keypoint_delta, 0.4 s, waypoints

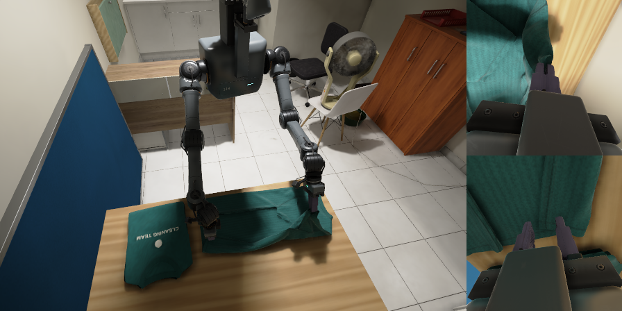R -93 1009 421, -1 100 5, 12 5 -99, 36. L 360 885 484, 11 83 -55, 16 -56 -81, 3. Base. Camera 1838, 1 75 67, 100 -1 0

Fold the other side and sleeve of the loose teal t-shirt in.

R496514500516501496489500496 L500500500501497496499502504 B500500500
